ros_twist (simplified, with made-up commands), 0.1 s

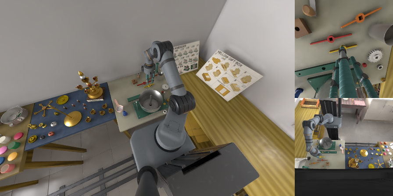R 608 -124 75, -3 0 -100, 51 -86 -1, 44. Base. Head -22 58. Camera 4 142 822, 49 -20 -85, -37 -93 0

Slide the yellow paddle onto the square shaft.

twist: {linear: {x: 0.010, y: -0.001, z: -0.008}, angular: {x: 0.05, y: -0.03, z: 0.07}}
gripper: {position: 0.044}
cmd_vel: {linear: {x: 0.000, y: 0.000}, angular: {z: 0.00}}
head: {pan: 0.00, tilt: 0.00}
